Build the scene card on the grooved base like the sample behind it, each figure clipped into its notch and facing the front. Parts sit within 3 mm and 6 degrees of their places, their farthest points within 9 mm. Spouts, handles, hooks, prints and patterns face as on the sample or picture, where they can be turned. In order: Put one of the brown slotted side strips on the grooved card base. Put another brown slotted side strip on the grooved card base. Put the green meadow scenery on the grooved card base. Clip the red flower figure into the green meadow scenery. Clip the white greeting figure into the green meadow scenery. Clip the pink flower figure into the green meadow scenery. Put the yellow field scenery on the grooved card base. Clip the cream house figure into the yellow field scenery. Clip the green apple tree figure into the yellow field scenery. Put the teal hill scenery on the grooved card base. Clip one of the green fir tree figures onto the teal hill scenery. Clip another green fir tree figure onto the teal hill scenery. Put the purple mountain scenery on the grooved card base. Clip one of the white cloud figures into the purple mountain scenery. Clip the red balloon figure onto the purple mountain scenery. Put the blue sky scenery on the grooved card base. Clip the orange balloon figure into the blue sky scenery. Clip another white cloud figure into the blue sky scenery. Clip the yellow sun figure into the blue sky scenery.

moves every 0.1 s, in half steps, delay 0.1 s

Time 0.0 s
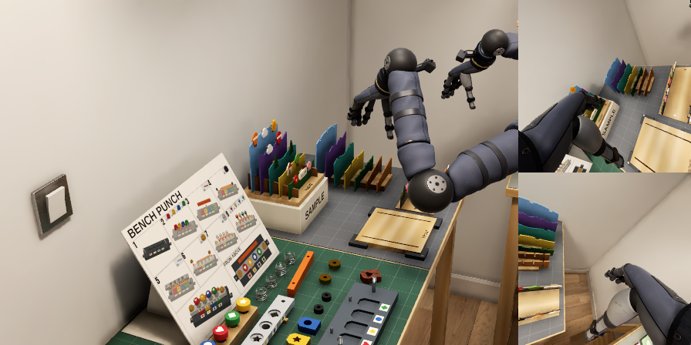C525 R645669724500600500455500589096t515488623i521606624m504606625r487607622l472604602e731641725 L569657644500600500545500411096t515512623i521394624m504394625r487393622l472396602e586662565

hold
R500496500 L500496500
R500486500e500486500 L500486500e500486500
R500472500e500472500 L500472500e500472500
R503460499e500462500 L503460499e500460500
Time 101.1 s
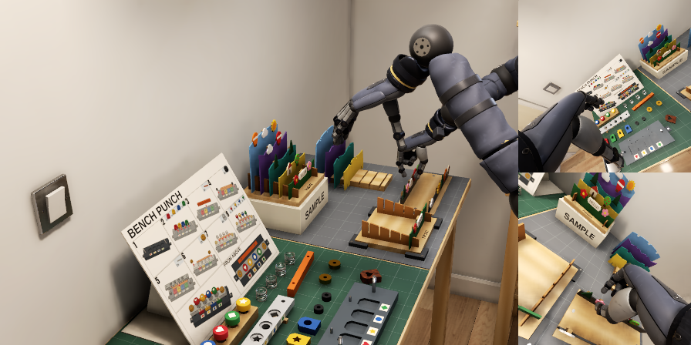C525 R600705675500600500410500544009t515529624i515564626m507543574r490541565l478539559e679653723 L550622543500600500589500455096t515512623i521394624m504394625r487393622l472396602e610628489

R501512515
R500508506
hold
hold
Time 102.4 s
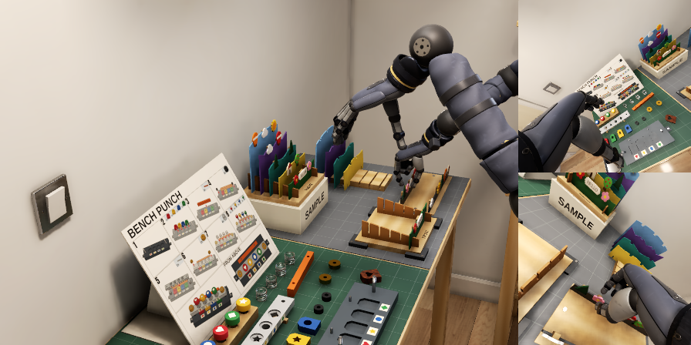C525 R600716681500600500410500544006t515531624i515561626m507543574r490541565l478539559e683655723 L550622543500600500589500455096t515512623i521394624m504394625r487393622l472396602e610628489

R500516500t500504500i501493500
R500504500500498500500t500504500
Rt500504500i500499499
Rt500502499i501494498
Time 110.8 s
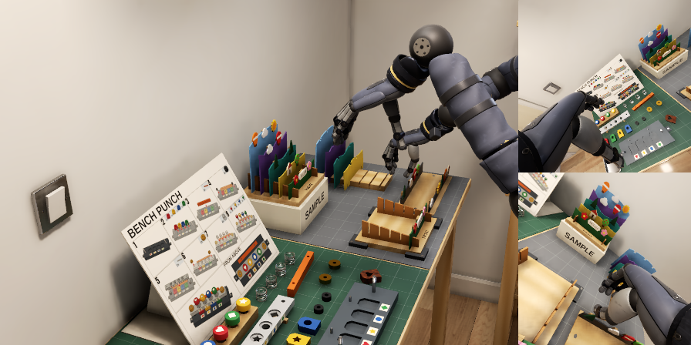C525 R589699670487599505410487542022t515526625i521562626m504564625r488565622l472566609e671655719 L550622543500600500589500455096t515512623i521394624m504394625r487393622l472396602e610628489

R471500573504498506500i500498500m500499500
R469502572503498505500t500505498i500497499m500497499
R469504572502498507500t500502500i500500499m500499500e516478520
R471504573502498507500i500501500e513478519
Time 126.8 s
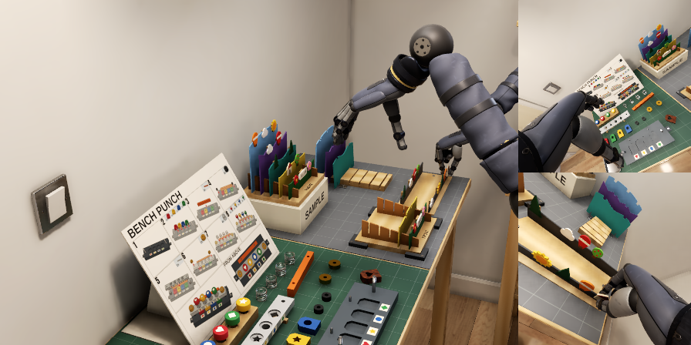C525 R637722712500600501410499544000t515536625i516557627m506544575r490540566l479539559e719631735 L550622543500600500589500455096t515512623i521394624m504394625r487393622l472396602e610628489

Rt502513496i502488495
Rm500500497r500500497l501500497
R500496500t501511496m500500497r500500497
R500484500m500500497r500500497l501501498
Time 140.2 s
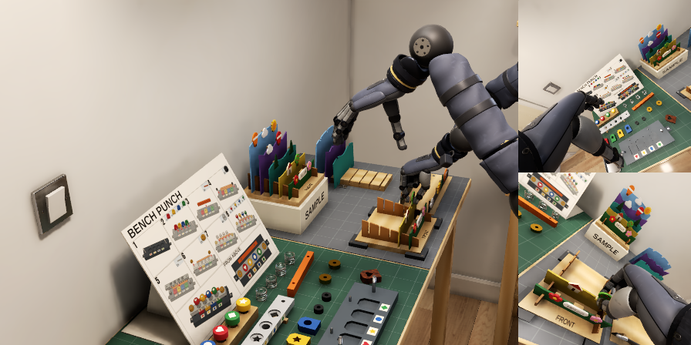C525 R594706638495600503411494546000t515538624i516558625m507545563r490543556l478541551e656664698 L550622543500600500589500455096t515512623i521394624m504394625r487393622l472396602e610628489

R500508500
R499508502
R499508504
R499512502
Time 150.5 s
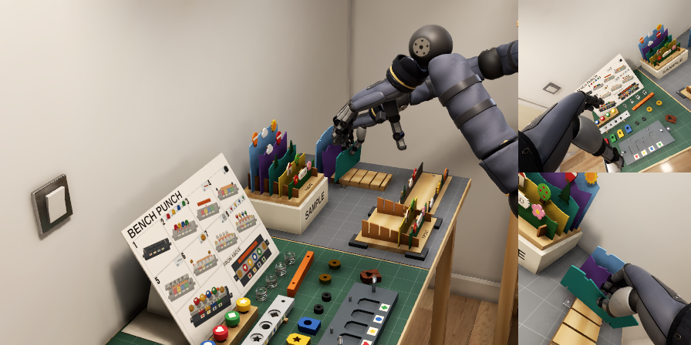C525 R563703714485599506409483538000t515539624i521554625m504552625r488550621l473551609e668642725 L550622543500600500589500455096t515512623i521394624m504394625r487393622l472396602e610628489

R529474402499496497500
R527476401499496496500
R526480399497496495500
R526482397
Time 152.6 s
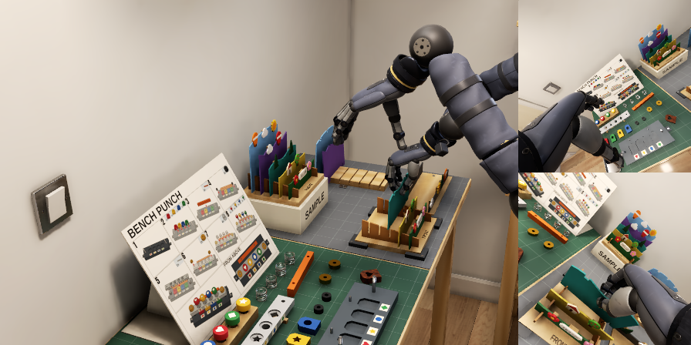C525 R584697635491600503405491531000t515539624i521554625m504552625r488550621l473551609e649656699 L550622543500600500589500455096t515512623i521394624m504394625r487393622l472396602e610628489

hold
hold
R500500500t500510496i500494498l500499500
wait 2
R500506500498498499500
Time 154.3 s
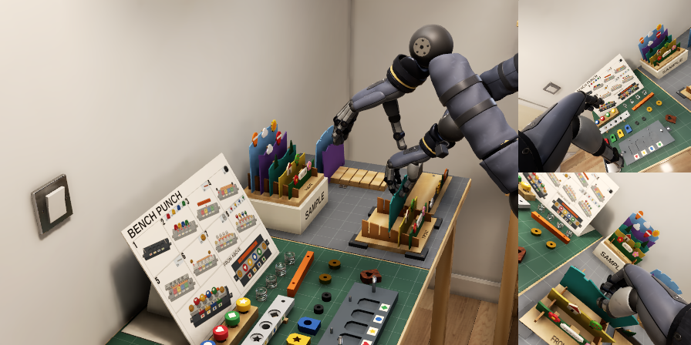C525 R584699635491600501405491528000t515539624i521554625m504552625r488550621l473550609e649657700 L550622543500600500589500455096t515512623i521394624m504394625r487393622l472396602e610628489

R500514500
R500514500
R502516501
R500516500
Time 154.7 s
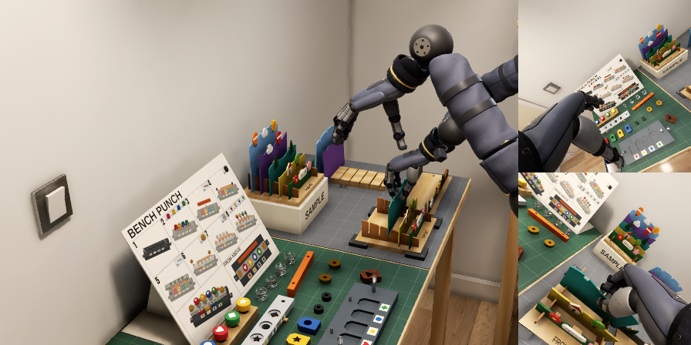C525 R584702635491600502405491531000t515539624i521553625m504551625r488550621l473550609e650658698 L550622543500600500589500455096t515512623i521394624m504394625r487393622l472396602e610628489

hold
R500506500
hold
hold
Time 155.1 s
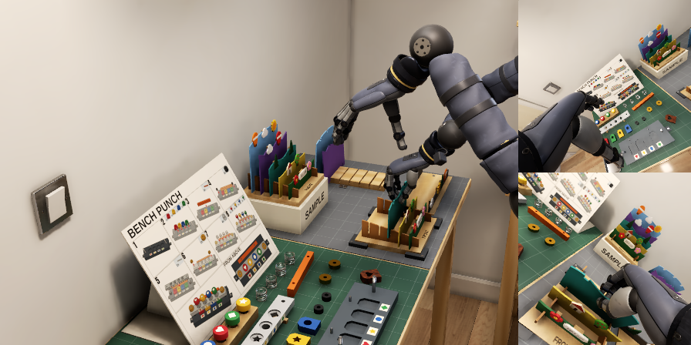C525 R584704635491600502405491531000t515539624i521553625m504551625r488550621l473550609e651659698 L550622543500600500589500455096t515512623i521394624m504394625r487393622l472396602e610628489

hold
R500512500t500516494i499492497m501495498r500498499l500499499
R500526500t501521492i499490496m501494497e501502498
R502532501
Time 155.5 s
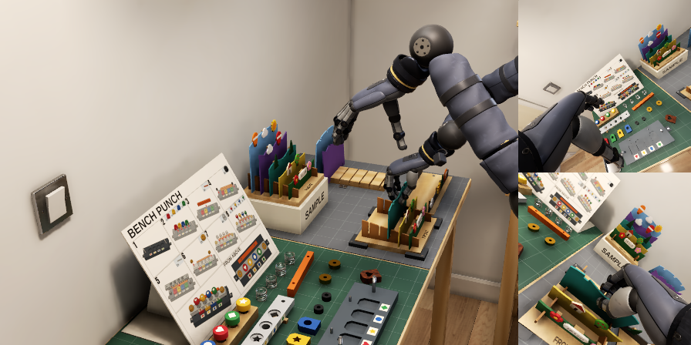C525 R584705635491600502405491531000t515539624i521553625m504551625r488550621l473550609e651659698 L550622543500600500589500455096t515512623i521394624m504394625r487393622l472396602e610628489

R500528500i499489496
R501522498m500494497
R498510499i499489495r500497499
hold
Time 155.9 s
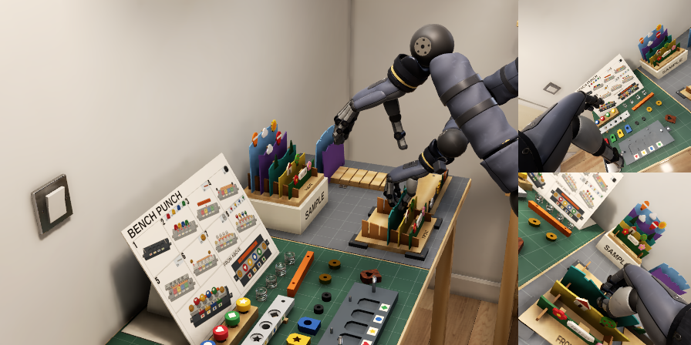C525 R584709635490600501405490531000t515540624i521553625m504551625r488550621l473549608e652660698 L550622543500600500589500455096t515512623i521394624m504394625r487393622l472396602e610628489

hold
R500504500t501516494i499492497m501495498r501498499
R500500500t500505498i500497499m500498499r500499500
Rt500499500i500501500m500501500r500501500l500501500
R500500500t500498500i500502500m500502500r500502500l500502500
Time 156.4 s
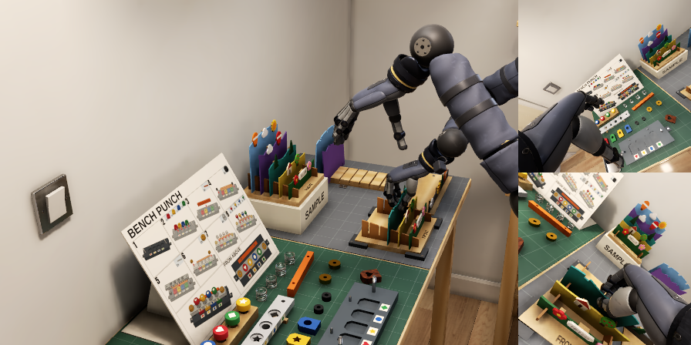C525 R584709635491600502405491531000t515539624i521554625m504551625r487550621l473549608e651660698 L550622543500600500589500455096t515512623i521394624m504394625r487393622l472396602e610629489

R500490500t500497500i500503500m500503500r500504500l500504500
R500478500t500496500i500504500m500504500r500505500l500505500
R499466502t500496500i500505500m500507500r500509500l499510500
R499460502l499509501
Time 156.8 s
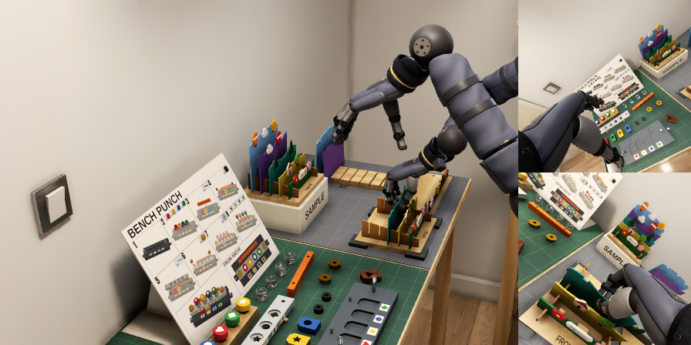C525 R584707635491600501405491531005t515535624i521557625m504555625r487554621l473553608e651660698 L550622543500600500589500455096t515512623i521394624m504394625r487393622l472396602e610628489

R500466500l500507501
R501476498
R500486500
hold
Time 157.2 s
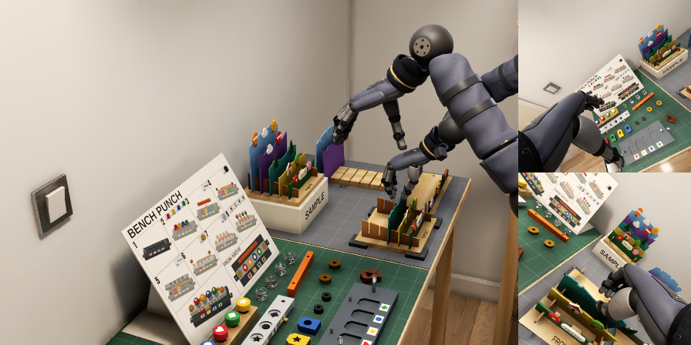C525 R584700635491600502405491531012t515533624i521561625m504560625r487561621l473563609e650658699 L550622543500600500589500455096t515512623i521394624m504394625r487393622l472396602e610628489

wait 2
Rt500498500i500502501
Rt499489502i499513503m500494496r500496498l500499499
Rt499474503i497529503m501482476r502483484l503489494
Rt500464500i495537498m502485461r503477465l507477478
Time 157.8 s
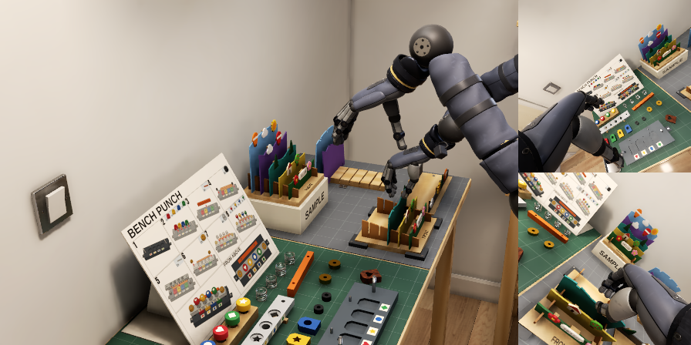C525 R584699635491600502405491531018t515530625i521565627m504559624r487560620l473563609e650658699 L550622543500600500589500455096t515512623i521394624m504394625r487393622l472396602e610628489

Rt501467496i495529495m501494461r502486455l506477460
Rm501500478r501498465l502490461
Rm500499491
Rm500499496l500501494
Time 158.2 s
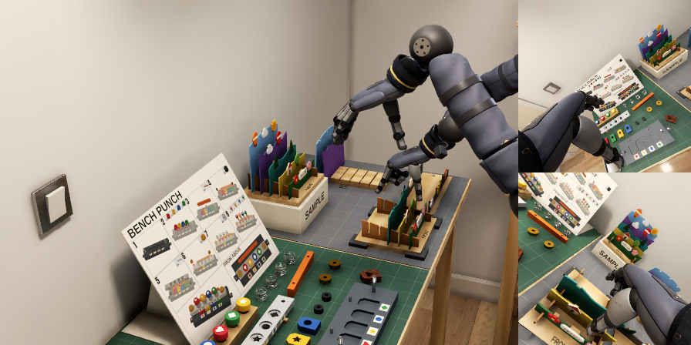C525 R584699635491600502405491531067t515491624i515602625m506544579r490539572l479537569e650658699 L550622543500600500589500455096t515512623i521394624m504394625r487393622l472396602e610628489

Rm500500497r500500498l501500498
R500496500t500513502i500492501l500501498
R501492503t500517502i500488501e494490504
R504488508t500515501i500490500
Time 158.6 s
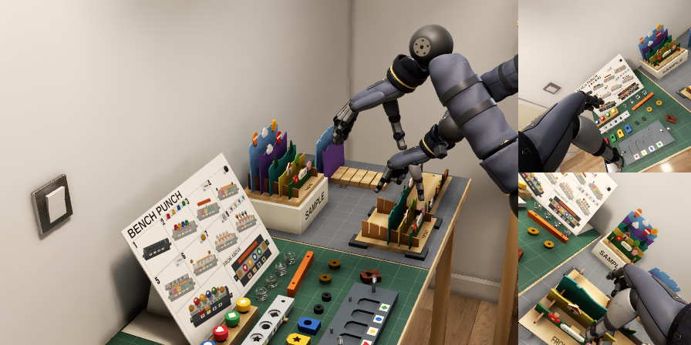C525 R584699635491600502405491531066t515491624i515600625m506543575r490540566l479539561e650658699 L550622543500600500589500455096t515512623i521394624m504394625r487393622l472396602e610628489

R507488517501502498500t500510500i500495499
R507488528501504498500t500511499i500492499
R511494537499504497500t500512500i500490500
R516500541499504496500t500511500i500490500
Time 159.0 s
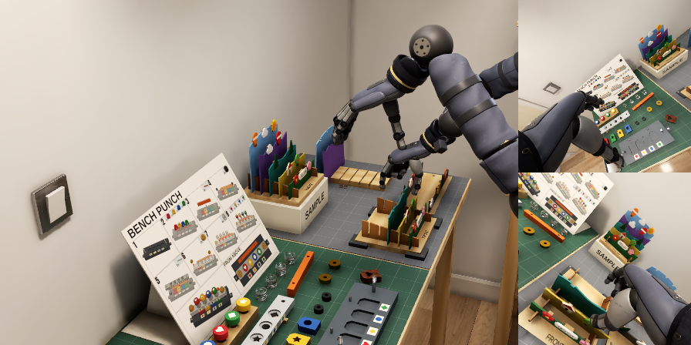C525 R585697638491600502406491532041t515509624i515588626m506543574r490540566l479539560e650656702 L550622543500600500589500455096t515512623i521394624m504394625r487393622l472396602e610628489

R518504548499506496500t500510500i500488500
R517506550499506496500t500508500i500488500
R517510550499506496500t500508500i500487500e529490533
R518512548499506496500t500500499i500496499e529490533
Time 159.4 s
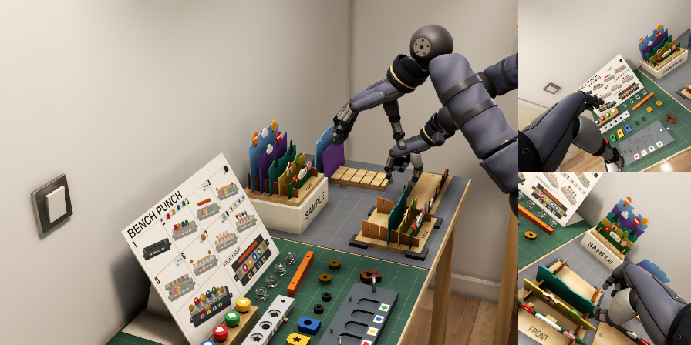C525 R588697647494600502407494536023t515521624i515575626m506543574r490540566l479539560e656655709 L550622543500600500589500455096t515512623i521394624m504394625r487393622l472396602e610628489

R517514550499506496500t501506499i501492498m500500498r500500498l500500498e532494530
R517516550497506495500t500503500i500497500m500501500r499500500l500500499e535496529
R516518547497506497500m500500501r500500501e533494526
R514518545499506497500t500499500i500501500m500500501
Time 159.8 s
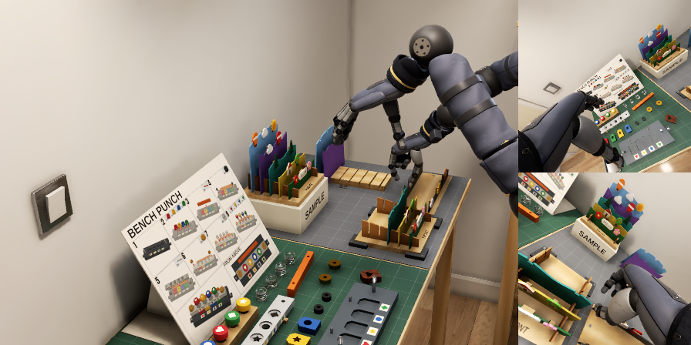C525 R592700660498600501408498540011t515528624i516564625m506543573r490540565l478539559e663653716 L550622543500600500589500455096t515512623i521394624m504394625r487393622l472396602e610628489

R514518541501506498500t500505499i500494499m500500499r500500499
R512518534501504498500t500501500i499500500m500501500r500501500l501500501
R510518527m500500501
R508516520m500500501r500500501
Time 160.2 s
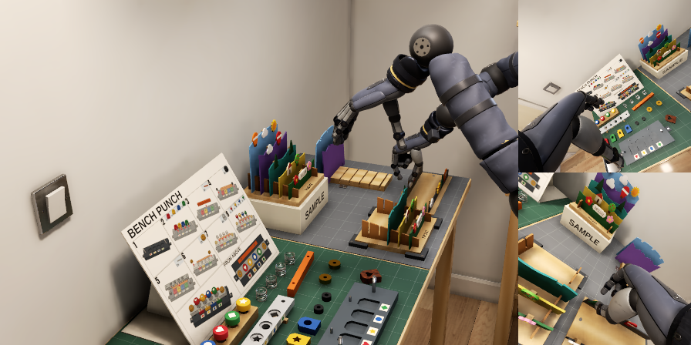C525 R595704668500600500410500544007t515531624i515561625m506544574r490540565l479539559e670652720 L550622543500600500589500455096t515512623i521394624m504394625r487393622l472396602e610628489

R504514512i500501500
R502510507
hold
hold
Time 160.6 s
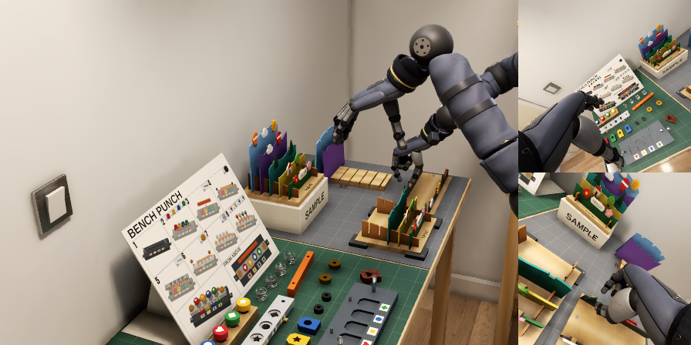C525 R596707672500600500410500544009t515529624i515564625m506544575r490540567l479539560e673653721 L550622543500600500589500455096t515512623i521394624m504394625r487393622l472396602e610628489

hold
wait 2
R496514499
R494530500
R496538501
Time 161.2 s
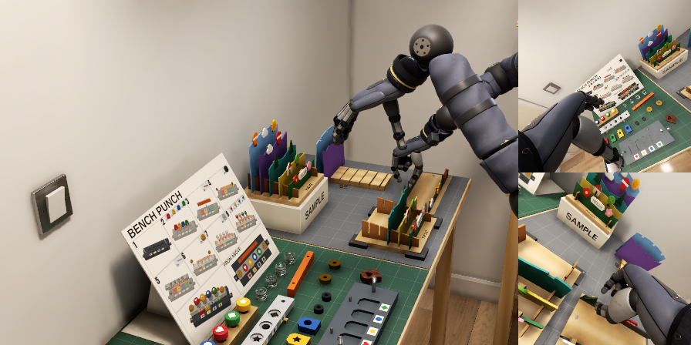C525 R596709672500600500410500544009t515529624i515564625m506544575r490540567l479539560e673653721 L550622543500600500589500455096t515512623i521394624m504394625r487393622l472396602e610628489

R496540501t500504500i500497500e499510491
R498536499i500496500e498508493
R500528500t500504500i501496500
R500516500t500504500i501496500
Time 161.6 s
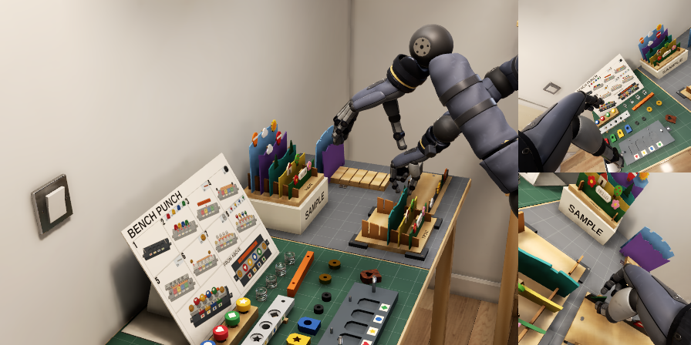C525 R595717672500600500410500544005t515532624i515561625m506544575r490540567l479539560e673656719 L550622543500600500589500455096t515512623i521394624m504394625r487393622l472396602e610628489

Ri500496500
Rt500504500i500496500
Rt500504500i499500500
R502496501t500502499i501496499m500500499r500500499l500500499
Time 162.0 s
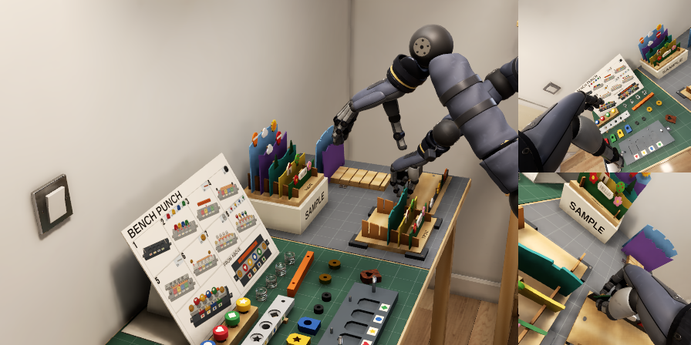C525 R595719672500600500410500544000t515535624i516558626m506544575r490540567l479539560e673656718 L550622543500600500589500455096t515512623i521394624m504394625r487393622l472396602e610628489

R500482500t500506498i501492497m500500497r500500497l500500498
R497466497t501510496i502487495l500500497
R492448478i502489496m500500497r500500497
R485434457501502503500t501511496m500500497r500500497l501500497e460490487
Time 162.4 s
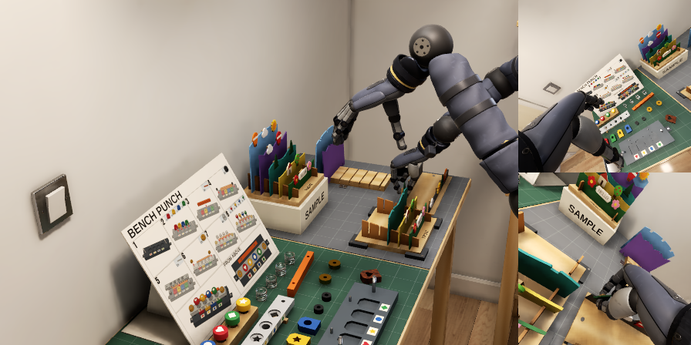C525 R595715671500600500410500544000t515536624i516556625m506544572r490540564l479539558e672655719 L550622543500600500589500455096t515512623i521394624m504394625r487393622l472396602e610628489

R478434434m500500497r500500497e441496469
R473444417501502503500m500500497r500500497l501501498e430504451
R469454409t501510497i502489496m500500497r500500497l500500498e426508437
R466462406503502503500e427506429
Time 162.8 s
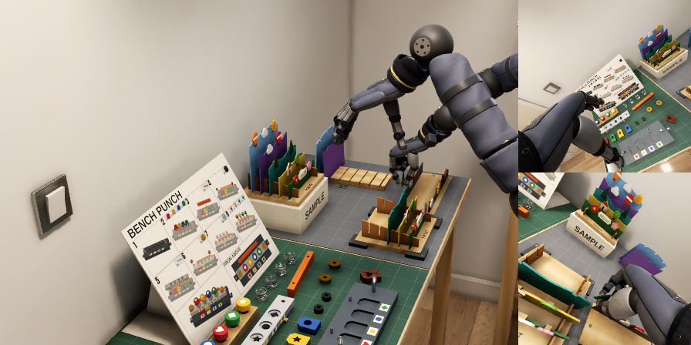C525 R591703660498600501411498545000t515537624i516556625m506544569r490540561l479540555e661655713 L550622543500600500589500455096t515512623i521394624m504394625r487393622l472396602e610628489

R467472404m500500497r500501497l500500498e430506419
R467482402501500503500e438506416
R469494405501500503500m500500497e448504415
R471506416m500501498r499501499l500501499e459504421
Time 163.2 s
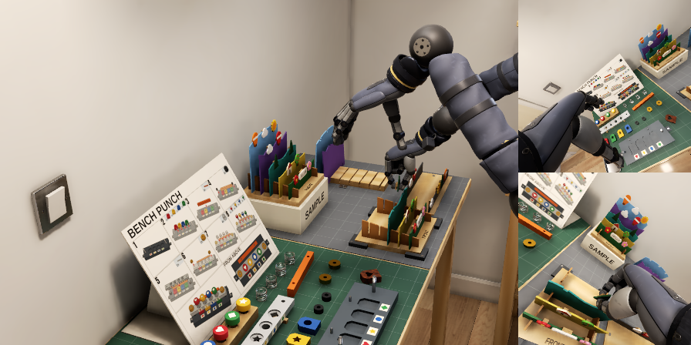C525 R583695637497600502411496546000t515537624i517556625m506544565r490541557l479540552e646656695 L550622543500600500589500455096t515512623i521394624m504394625r487393622l472396602e610628489

R481518445
R492524474
R497518491m500500499r500502499l500501499
R501510496
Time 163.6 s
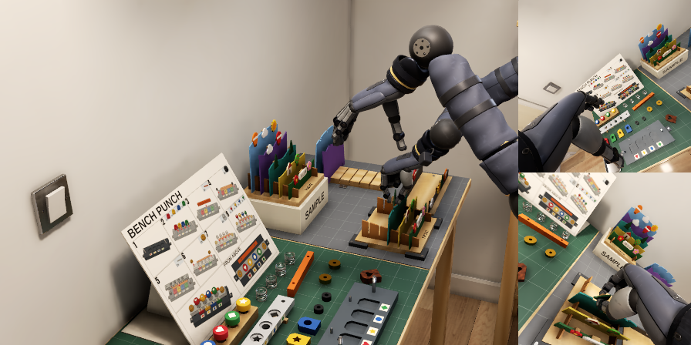C525 R579699624496600503411495546000t515537624i517556625m506545563r490541557l478541551e640658683 L550622543500600500589500455096t515512623i521394624m504394625r487393622l472396602e610628489

hold
R500500500
hold
hold
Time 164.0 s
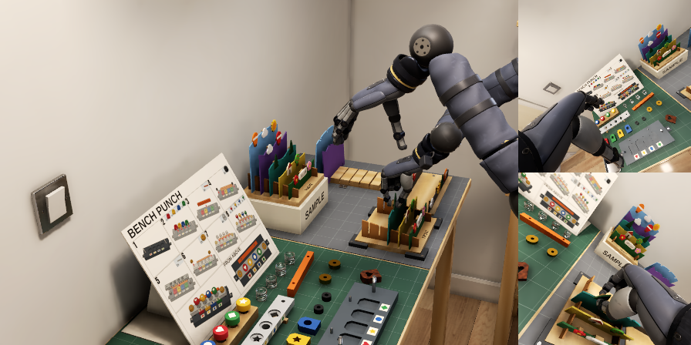C525 R579700623496600503411495546000t515537624i517556625m506545562r490543556l478542551e641658682 L550622543500600500589500455096t515512623i521394624m504394625r487393622l472396602e610628489

hold
hold
Rt502511497
hold
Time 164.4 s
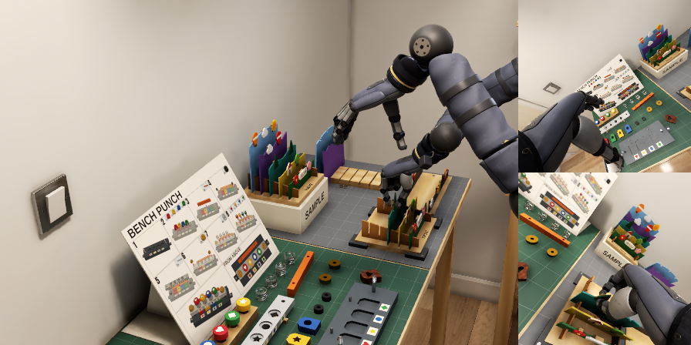C525 R579700623496600503411495546000t515537624i517556625m506545562r490543556l478542551e641658682 L550622543500600500589500455096t515512623i521394624m504394625r487393622l472396602e610628489

hold
R502504501502502501500
R502508501504504501500
R501508498502504501500
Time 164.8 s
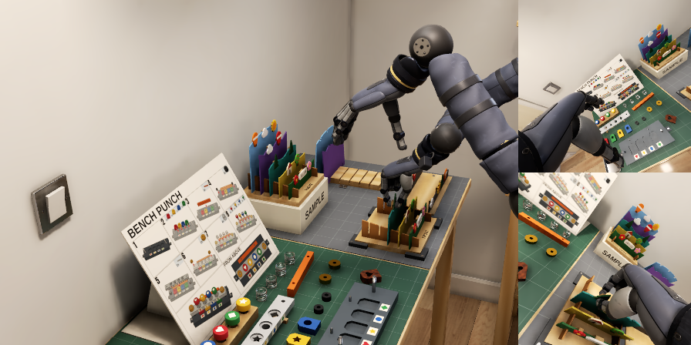C525 R579700623496600504412494547000t516537624i517556625m506545562r490543556l478542551e641658682 L550622543500600500589500455096t515512623i521394624m504394625r487393622l472396602e610628489

R500508500
R499508502
R499508502
R499510502
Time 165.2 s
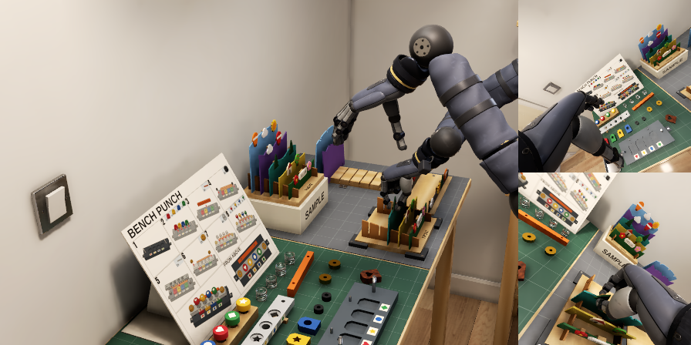C525 R578702623496600504412494548000t516537624i517556625m506545562r490543556l478542551e641659681 L550622543500600500589500455096t515512623i521394624m504394625r487393622l472396602e610628489

R500512500
R500510500
R500504500
hold
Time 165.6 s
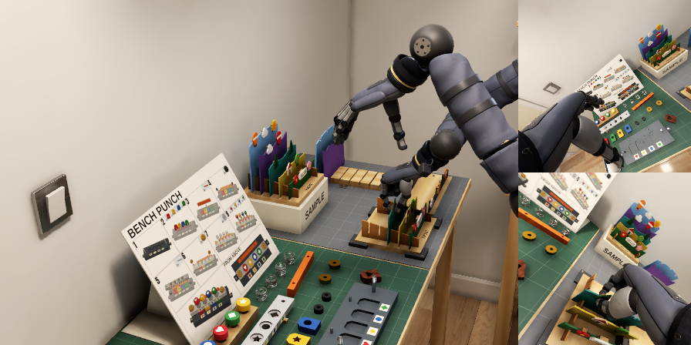C525 R578704623495600504412494548000t516537624i517556625m506545562r490543556l478542551e641660681 L550622543500600500589500455096t515512623i521394624m504394625r487393622l472396602e610628489

hold
R500510500t503514495i501487495
R500516500i501486495
R499520502t503515495i502486495
R499520502t503514495
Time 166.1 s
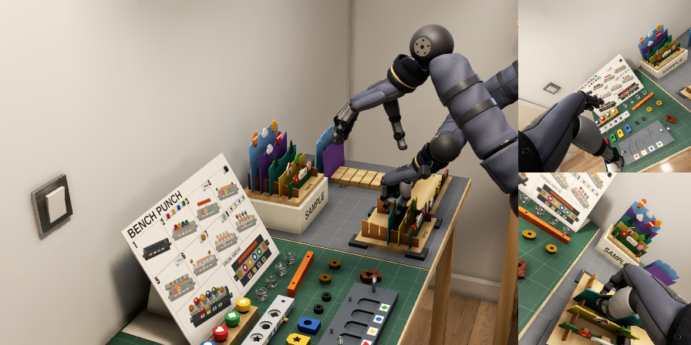C525 R578705623495600504412494548000t516537624i516556625m506545562r490543556l478542551e642660681 L550622543500600500589500455096t515512623i521394624m504394625r487393622l472396602e610628489

hold
R502514501
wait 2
R502508501t502510497i502489496
R502504501t501503499i501496499
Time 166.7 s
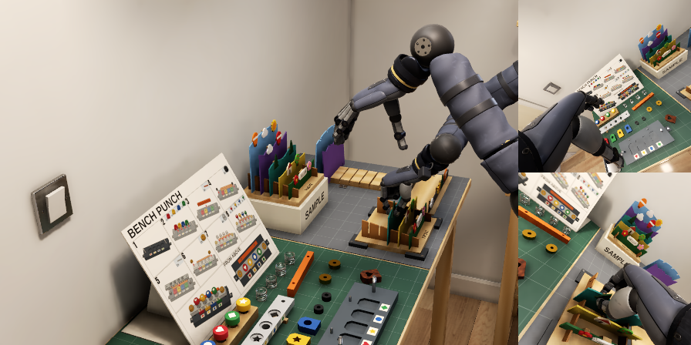C525 R578706623495600504412493548000t516538624i516557625m506545562r490543556l478542551e642661680 L550622543500600500589500455096t515512623i521394624m504394625r487393622l472396602e610629489

R499504502t500499500i500501500
Rt500498500i500502500
Rt500497500i499503500
R502500501t500496500i499504500
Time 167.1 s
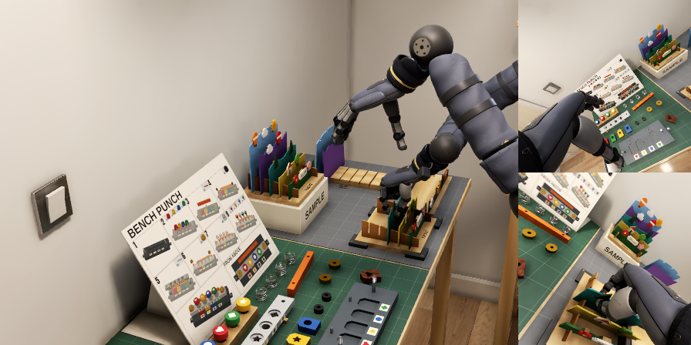C525 R578706623495600504412494548001t515536624i516558626m506545562r490543556l478542551e642661680 L550622543500600500589500455096t515512623i521394624m504394625r487393622l472396602e610628489

R502498501t500495500i499505500m500499505r500498504l500498504
R506486506m500499504r500499504l500499503e496490511
R513474517m500499507r500498507l501498506
R530470542r500500504l501500503
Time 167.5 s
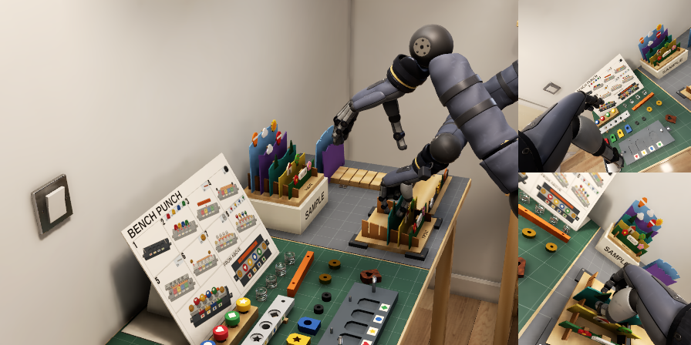C525 R579705624496600504412494548008t515531624i515564626m506544566r490542559l478540553e642660681 L550622543500600500589500455096t515512623i521394624m504394625r487393622l472396602e610628489

R548474565499498497500r500500503l500500503
R559482581m500500502r500500502l500500502e547494586
R564492587499498497500m500500502r500500502e558490591
R564498587499498497500m500500502e567488588
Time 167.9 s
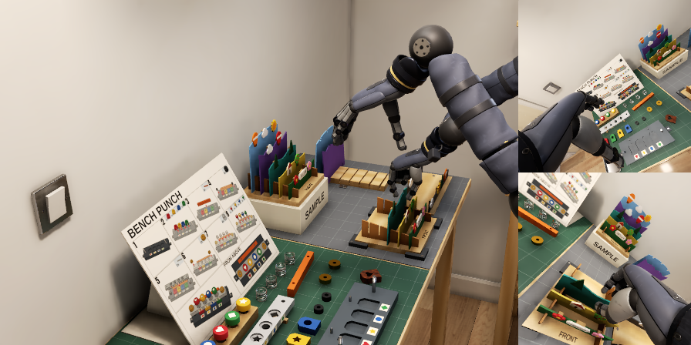C525 R588700637496600504412495547009t515530624i515564626m507543571r490541564l478540558e648659696 L550622543500600500589500455096t515512623i521394624m504394625r487393622l472396602e610628489

R562502586497498497500m500500502r500499501l501500501e575486584
R562506586m500500502r500499501e583482581
R564508585499498497500e589476574
R564510585499498497500e593468569
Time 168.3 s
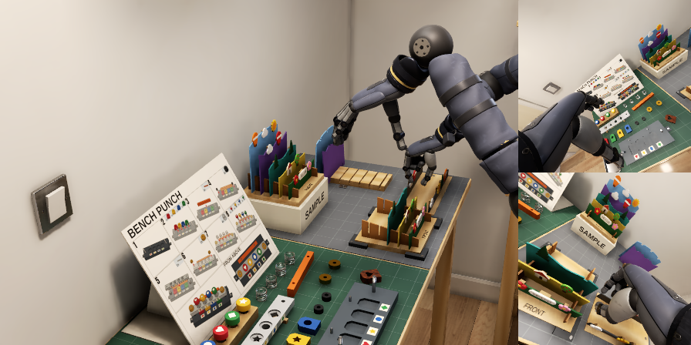C525 R600700654497600502411497546009t515530624i515564626m507543573r490541565l479540559e665656715 L550622543500600500589500455096t515512623i521394624m504394625r487393622l472396602e610629489

R564514587499498497500e598462565
R562516586499498497500e604456556
R560518584499498497500e605452546
R560524579e598452535
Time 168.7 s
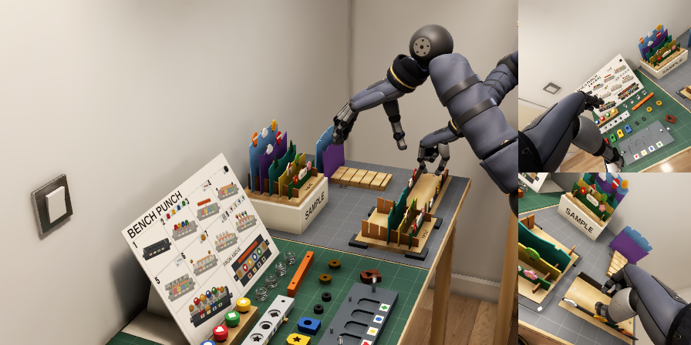C525 R616703675499600501410499544009t515530624i515564626m507543574r490540566l479540559e687647729 L550622543500600500589500455096t515512623i521394624m504394625r487393622l472396602e610628489

R555528574
R539526553
R521524530
R508516513
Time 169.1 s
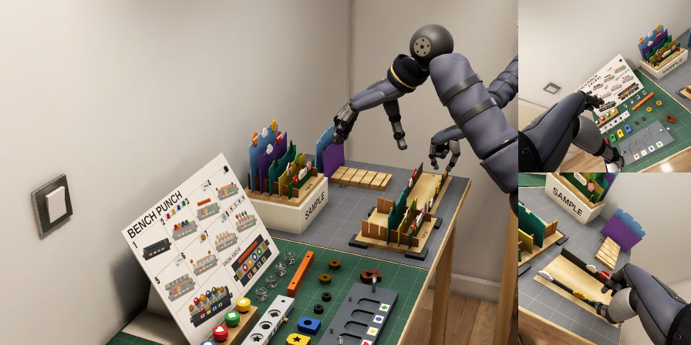C525 R628708690499600500410499544009t515530624i515564626m507543574r490540566l479540559e706638735 L550622543500600500589500455096t515512623i521394624m504394625r487393622l472396602e610628489

R502508507
hold
hold
hold
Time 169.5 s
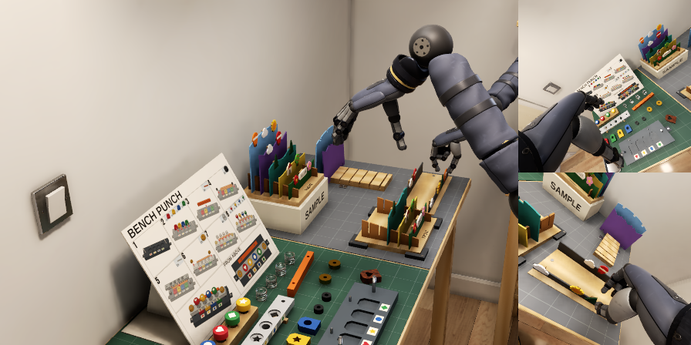C525 R629711693500600500410500544009t515530624i515564626m507543574r490540566l479540559e708638735 L550622543500600500589500455096t515512623i521394624m504394625r487393622l472396602e610628489

hold
hold
R498514499
R496530501
R496538501
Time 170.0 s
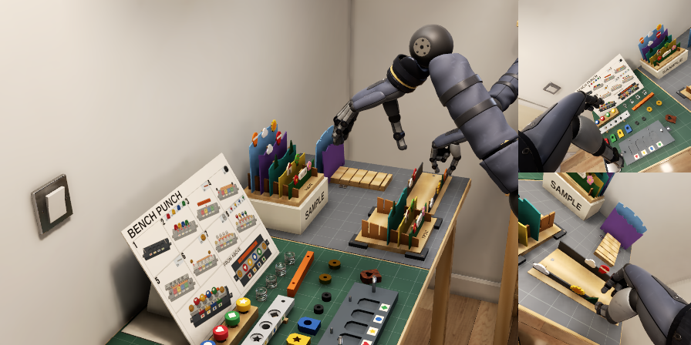C525 R628713692500600500410500544009t515530624i515564626m507543574r490540566l479540559e707638735 L550622543500600500589500455096t515512623i521394624m504394625r487393622l472396602e610628489

R495540503t500503501i501495500
R497536501i501494500
R500528500t500504500i501494500
R500514500t499506500i500494500
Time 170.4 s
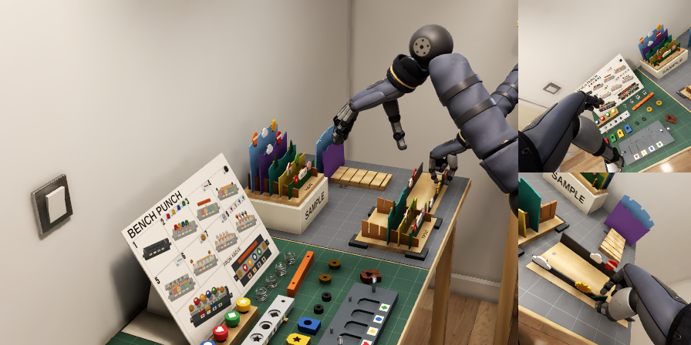C525 R628721693500600500410500544004t515532625i516560626m507543574r490540566l479540559e706642733 L550622543500600500589500455096t515512623i521394624m504394625r487393622l472396602e610628489

Ri500494500
Rt500505500i500499500
Rt501504498i501494498
R502498501t501508497i502490496m500500498r500500498l500500499
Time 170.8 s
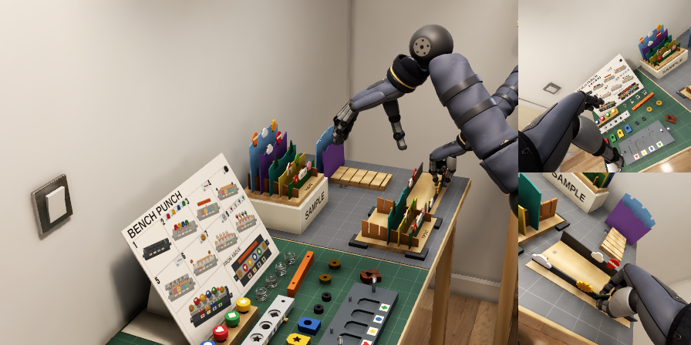C525 R628722693500600500410499544000t515536625i516558627m507543574r490540566l479540559e706643733 L550622543500600500589500455096t515512623i521394624m504394625r487393622l472396602e610628489

R500486500t501511496i502486495m500500497r500500497l500500497
R497470495m500500497r500500497
R486456480t501511496m500500497r500500497l501500498e480492504
R470448463m500500497r500500497l501501498e458502500
